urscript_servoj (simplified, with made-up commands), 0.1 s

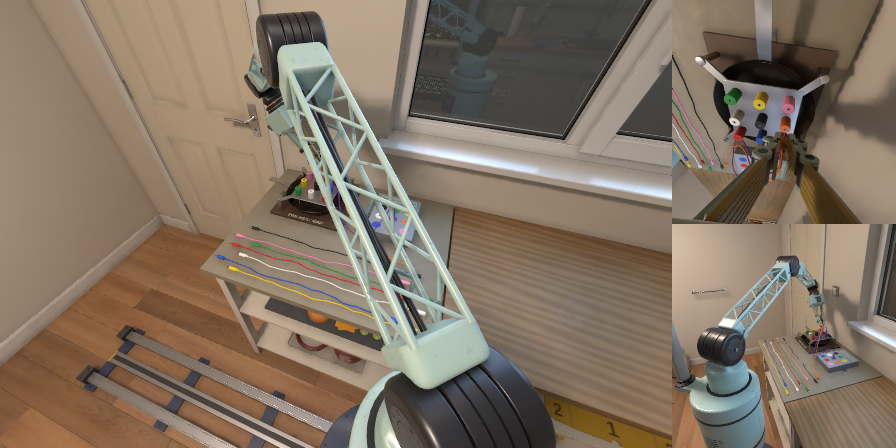R joints 10 63 56 -24 88 140, 893 -287 954, -46 -34 -82, 60 -80 0, 10. Torso joints 128. Base. Camera 48 166 1560, 60 -38 -71, -54 -84 0
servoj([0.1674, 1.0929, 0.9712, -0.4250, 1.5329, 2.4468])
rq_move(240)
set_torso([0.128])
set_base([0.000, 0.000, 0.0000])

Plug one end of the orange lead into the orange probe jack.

servoj([0.1675, 1.0965, 0.9702, -0.4246, 1.5314, 2.4473])
rq_move(255)
set_base([0.000, 0.000, 0.0002])
